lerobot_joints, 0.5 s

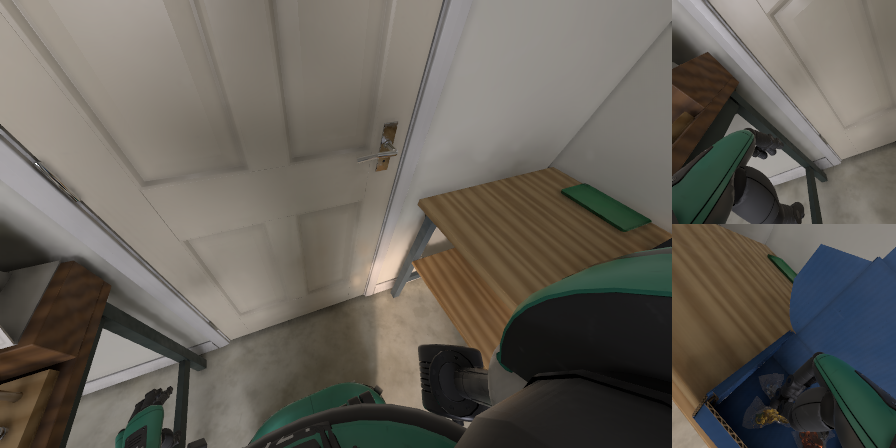R joints 21 -3 114 121 14 -82 -43, 4 -619 814, 2 -6 -100, 29 -95 7, 0, tips 13 47 123, 23 46 124, 6 53 127, -10 43 56, -22 41 51. L joints -45 22 -4 114 -37 -27 67, 254 292 646, 17 5 -98, -95 -26 -18, 77, tips 15 -13 124, 21 -106 124, 4 -106 126, -13 -107 121, -21 -38 54. Torso joints 275. Base. Head -20 42. Camera 117 -29 1329, 63 -25 -74, -34 -94 3
{"right_j1.pos": 21.3, "right_j2.pos": -3.0, "right_j3.pos": 113.8, "right_j4.pos": 121.0, "right_j5.pos": 14.4, "right_j6.pos": -81.6, "right_j7.pos": -43.3, "right_grip.pos": 0, "right_thumb_x.pos": 12.6, "right_thumb_y.pos": 47.5, "right_thumb_z.pos": 122.6, "right_index_x.pos": 22.8, "right_index_y.pos": 45.6, "right_index_z.pos": 124.0, "right_middle_x.pos": 5.8, "right_middle_y.pos": 53.1, "right_middle_z.pos": 126.6, "right_ring_x.pos": -10.1, "right_ring_y.pos": 42.7, "right_ring_z.pos": 56.0, "right_little_x.pos": -21.6, "right_little_y.pos": 41.5, "right_little_z.pos": 51.2, "left_j1.pos": -44.8, "left_j2.pos": 22.1, "left_j3.pos": -3.6, "left_j4.pos": 114.1, "left_j5.pos": -37.4, "left_j6.pos": -27.5, "left_j7.pos": 66.9, "left_grip.pos": 81, "left_thumb_x.pos": 15.0, "left_thumb_y.pos": -13.5, "left_thumb_z.pos": 124.5, "left_index_x.pos": 21.2, "left_index_y.pos": -106.0, "left_index_z.pos": 124.1, "left_middle_x.pos": 3.7, "left_middle_y.pos": -105.6, "left_middle_z.pos": 125.5, "left_ring_x.pos": -12.5, "left_ring_y.pos": -106.7, "left_ring_z.pos": 121.5, "left_little_x.pos": -20.6, "left_little_y.pos": -37.9, "left_little_z.pos": 54.2, "t1.pos": 275.2, "forward.pos": 0.0, "left.pos": 0.0, "turn_left.pos": 0.0, "pan.pos": -20.2, "tilt.pos": 42.5}

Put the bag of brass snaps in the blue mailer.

{"right_j1.pos": 23.1, "right_j2.pos": -2.3, "right_j3.pos": 114.9, "right_j4.pos": 120.7, "right_j5.pos": 13.5, "right_j6.pos": -81.6, "right_j7.pos": -45.2, "right_grip.pos": 34, "right_thumb_x.pos": 14.8, "right_thumb_y.pos": 18.4, "right_thumb_z.pos": 124.6, "right_index_x.pos": 24.2, "right_index_y.pos": 73.8, "right_index_z.pos": 125.6, "right_middle_x.pos": 6.8, "right_middle_y.pos": 74.7, "right_middle_z.pos": 125.5, "right_ring_x.pos": -10.0, "right_ring_y.pos": 40.4, "right_ring_z.pos": 64.4, "right_little_x.pos": -21.7, "right_little_y.pos": 40.5, "right_little_z.pos": 56.4, "left_j1.pos": -44.8, "left_j2.pos": 22.1, "left_j3.pos": -3.6, "left_j4.pos": 114.1, "left_j5.pos": -37.4, "left_j6.pos": -27.4, "left_j7.pos": 66.9, "left_grip.pos": 81, "left_thumb_x.pos": 15.0, "left_thumb_y.pos": -14.3, "left_thumb_z.pos": 124.5, "left_index_x.pos": 20.5, "left_index_y.pos": -106.0, "left_index_z.pos": 124.4, "left_middle_x.pos": 3.0, "left_middle_y.pos": -105.5, "left_middle_z.pos": 125.2, "left_ring_x.pos": -12.4, "left_ring_y.pos": -106.3, "left_ring_z.pos": 122.1, "left_little_x.pos": -20.5, "left_little_y.pos": -37.9, "left_little_z.pos": 54.2, "t1.pos": 275.2, "forward.pos": 0.0, "left.pos": 0.0, "turn_left.pos": 0.0, "pan.pos": -20.1, "tilt.pos": 42.5}
